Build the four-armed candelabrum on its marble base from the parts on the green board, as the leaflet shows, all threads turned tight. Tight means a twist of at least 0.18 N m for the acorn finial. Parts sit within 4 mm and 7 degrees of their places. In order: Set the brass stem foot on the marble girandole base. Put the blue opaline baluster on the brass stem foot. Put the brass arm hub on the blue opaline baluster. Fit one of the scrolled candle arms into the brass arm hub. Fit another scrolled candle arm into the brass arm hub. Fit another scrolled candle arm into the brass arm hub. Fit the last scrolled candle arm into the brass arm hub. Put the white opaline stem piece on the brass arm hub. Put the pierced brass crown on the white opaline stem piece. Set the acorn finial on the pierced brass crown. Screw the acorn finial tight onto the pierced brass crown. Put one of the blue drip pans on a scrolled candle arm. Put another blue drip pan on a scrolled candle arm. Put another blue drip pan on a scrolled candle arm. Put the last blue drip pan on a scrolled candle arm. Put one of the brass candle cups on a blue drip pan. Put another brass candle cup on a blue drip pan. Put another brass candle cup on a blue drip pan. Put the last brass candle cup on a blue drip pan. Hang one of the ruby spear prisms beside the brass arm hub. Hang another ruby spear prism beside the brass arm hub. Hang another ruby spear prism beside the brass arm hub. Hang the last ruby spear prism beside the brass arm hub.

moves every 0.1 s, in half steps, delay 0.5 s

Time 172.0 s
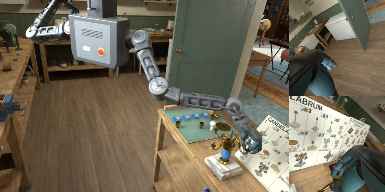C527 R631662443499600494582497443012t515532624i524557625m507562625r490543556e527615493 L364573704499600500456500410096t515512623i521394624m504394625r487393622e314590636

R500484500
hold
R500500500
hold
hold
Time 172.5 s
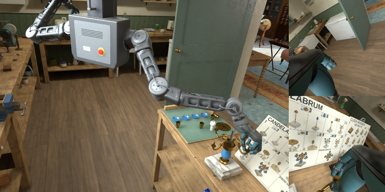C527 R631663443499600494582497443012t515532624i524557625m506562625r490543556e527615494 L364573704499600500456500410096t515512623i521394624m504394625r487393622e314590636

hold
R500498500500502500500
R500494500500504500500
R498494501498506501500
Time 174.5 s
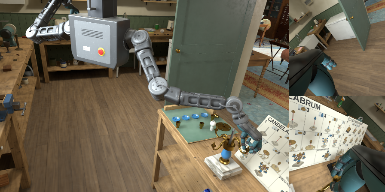C527 R630662443499600493580497440012t515532624i524557625m506562625r490543556e527615493 L364573704499600500456500410096t515512623i521394624m504394625r487393622e314590636

R500492500
R500486500
hold
R500498500
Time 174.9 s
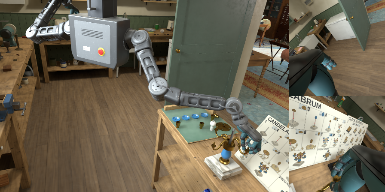C527 R630663443499600493580497440012t515532624i524557625m507562625r490543556e527616494 L364573704499600500456500410096t515512623i521394624m504394625r487393622e314590636

R500502500t500517494
hold
hold
hold
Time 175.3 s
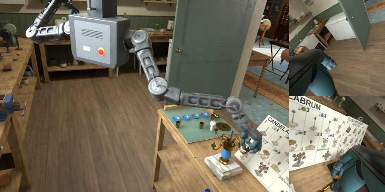C527 R630661443499600493580497440012t515532624i524557625m506562625r490543556e527615493 L364573704499600500456500410096t515512623i521394624m504394625r487393622e314590636

hold
R501496502499500498500
R501492502497500497500
R499494503
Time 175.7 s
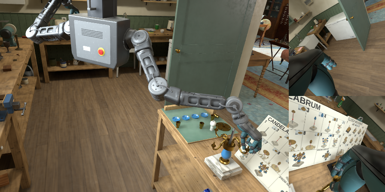C527 R630661442499600493580497440012t515532624i524557625m506562625r490543556e527615493 L364573704499600500456500410096t515512623i521394624m504394625r487393622e314590636

R498496501499500498500
R500498500
hold
hold
R502502499
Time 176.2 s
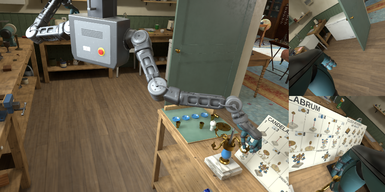C527 R630661443500600491580495440012t515532624i524557625m506562625r490543556e526616493 L364573704499600500456500410096t515512623i521394624m504394625r487393622e314590636

R503504497
R504506499
R502506499
R500508500
R500508500
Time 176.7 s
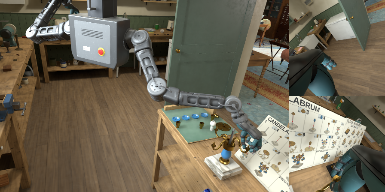C527 R630660443501600491580494440012t515532624i524557625m506562625r490543556e525616493 L364573704499600500456500410096t515512623i521394624m504394625r487393622e314590636

R500506500
hold
hold
hold
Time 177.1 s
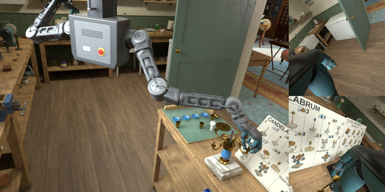C527 R631662443501600491580494440012t515532624i524557625m506562625r490543556e526616494 L364573704499600500456500410096t515512623i521394624m504394625r487393622e314590636

R500500500
R500504500
R500510500
R500512500
R500510500
R500508500
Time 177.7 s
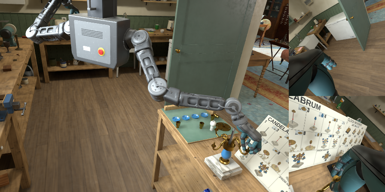C527 R631663442501600491580494440012t515532624i524557625m506562625r490543556e526616494 L364573704499600500456500410096t515512623i521394624m504394625r487393622e314590636

R500510500
R499510498
R499510498
R500510500
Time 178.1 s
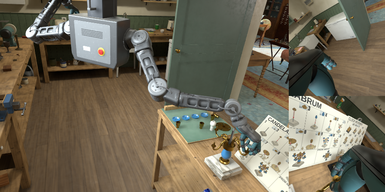C527 R630665443501600491580494440012t515532624i524557625m506562625r490543556e526617494 L364573704499600500456500410096t515512623i521394624m504394625r487393622e314590636

R500508500
hold
hold
hold
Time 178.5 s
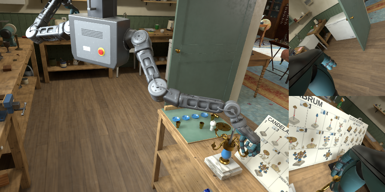C527 R630667442501600491580494440012t515532624i524557625m506562625r490543556e527618495 L364573704499600500456500410096t515512623i521394624m504394625r487393622e314590636

Rt500509497i500499499m499493497
Rt500499500i500499500m500499500
Rt500498500i500502500m500502500
Rt500496500i500504500m501504500
Rt500492500i501512500m500508499r500499502
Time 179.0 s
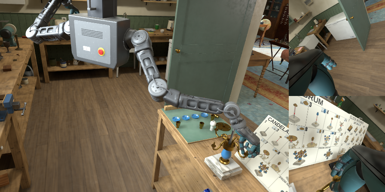C527 R630668442501600491580494440013t515532624i524557625m506562625r490543556e527618495 L364573704499600500456500410096t515512623i521394624m504394625r487393622e314590636

Ri500511500m500508499r500499505
Rt500496500m500504500r500499505
Rr500499506
Rm500499501r500499505
Rr500499504
R500492500t500500501
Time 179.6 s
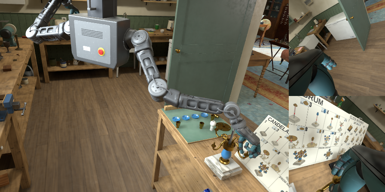C527 R630668442501600491580494440027t515526624i525565625m507569625r490542557e527618495 L364573704499600500456500410096t515512623i521394624m504394625r487393622e314590636

R500480500r500500501
R500464500
R500454500
R500460500
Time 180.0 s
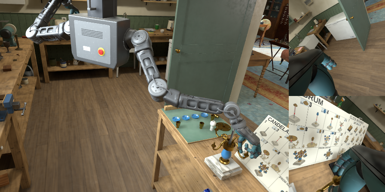C527 R630668442501600491580494440032t515523624i524570625m507571625r490541564e527618495 L364573704499600500456500410096t515512623i521394624m504394625r487393622e314590636

hold
R500496500
hold
hold
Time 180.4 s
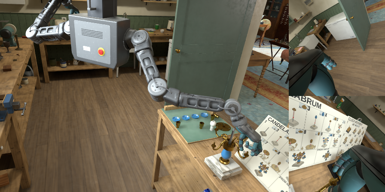C527 R630663442501600491580494440032t515523625i524570625m507571626r490540566e526617494 L364573704499600500456500410096t515512623i521394624m504394625r487393622e314590636

R514494525502500499500t500489500i500511501m500511500
R527486552504500499500
R542478580507500497500e518502508
R548476595509500496500e521502511
R550472607509500494500
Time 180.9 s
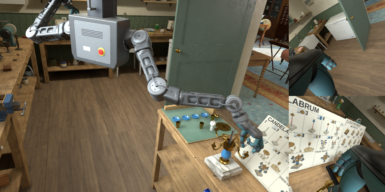C527 R630659442501600491580494440032t515523625i524570625m507571626r490540566e526616493 L364573704499600500456500410096t515512623i521394624m504394625r487393622e314590636

R550470611509500494500
R546470613511502496500
R544472614511502496500
R535478617510500494500
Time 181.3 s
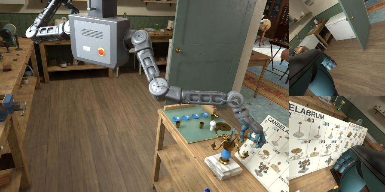C527 R635657452502600494580495440052t515513625i524580626m507581626r490540566e528616494 L364573704499600500456500410096t515512623i521394624m504394625r487393622e314590636

R525490619510500494500e518512523
R505514618511500496500e502522521
R489536614511500496500e485536523
R467560603513502495500e462548523
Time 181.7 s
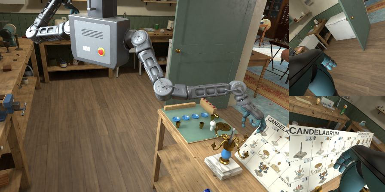C527 R646651475505600500579496439054t515512625i524581626m507582626r490540566e534618499 L364573704499600500456500410096t515512623i521394624m504394625r487393622e314590636

R452572592512502493500
R445580584512500493500
R441582581510500494500
R439580580511500496500
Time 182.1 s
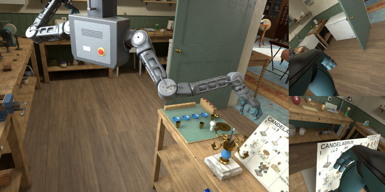C527 R651649499510599507579497438054t515512625i524581626m507582626r490540566e538621504 L364573704499600500456500410096t515512623i521394624m504394625r487393622e314590636

R437580576513500495500e431540527
R437576570512500493500e429534528
R438572561510502494500e432530529
R450556547509502496500e445522524
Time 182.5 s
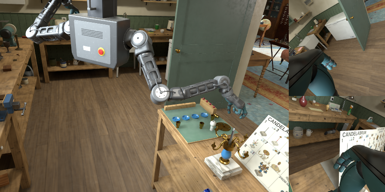C527 R643662520514598515578498437054t515512625i524581626m507582626r490540566e528632509 L364573704499600500456500410096t515512623i521394624m504394625r487393622e314590636

R464540533506500498500e465508505
R482520515e485498495
hold
hold
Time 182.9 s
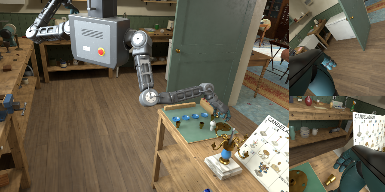C527 R630679536519596523578500437054t515512625i524581626m507582626r490540566e514640515 L364573704499600500456500410096t515512623i521394624m504394625r487393622e314590636

hold
hold
hold
R513514510
